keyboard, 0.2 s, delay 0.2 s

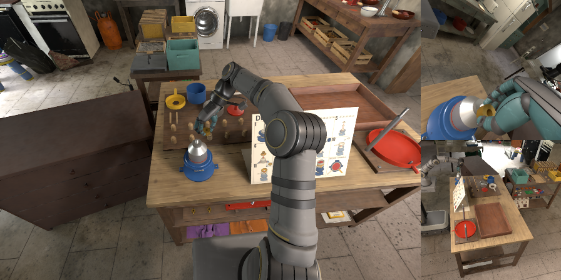R -12 507 488, 0 100 0, -88 0 -47, 19, tips 13 24 104, 18 54 105, 4 57 105. Base. Head -6 49. Camera 741, 0 75 66, 100 0 0

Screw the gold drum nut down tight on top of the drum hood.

> a8 f2 s2 q3 x15
